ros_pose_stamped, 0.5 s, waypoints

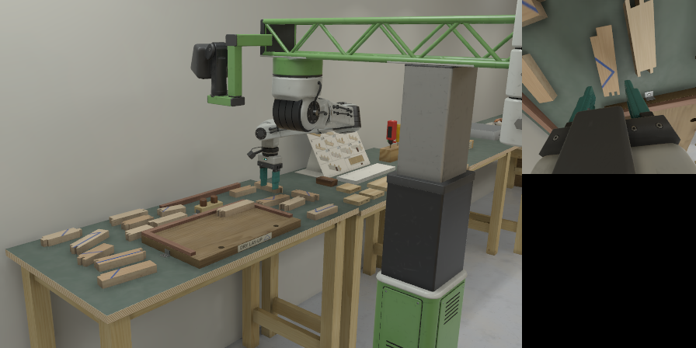R 738 -337 87, 0 1 -100, -100 6 0, 56. Base. Camera -621 1156 677, 66 -70 -26, -73 -69 1
pose: {position: {x: 0.7377, y: -0.3367, z: 0.0868}, orientation: {x: -0.684, y: 0.729, z: 0.003, w: 0.003}}
gripper: {position: 0.0559}
base: {forward: 0.0000, left: 0.0000, turn_left: 0.000}

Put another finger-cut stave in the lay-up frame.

pose: {position: {x: 0.7391, y: -0.3362, z: 0.0185}, orientation: {x: -0.673, y: 0.740, z: 0.001, w: 0.000}}
base: {forward: -0.0001, left: 0.0001, turn_left: 0.000}
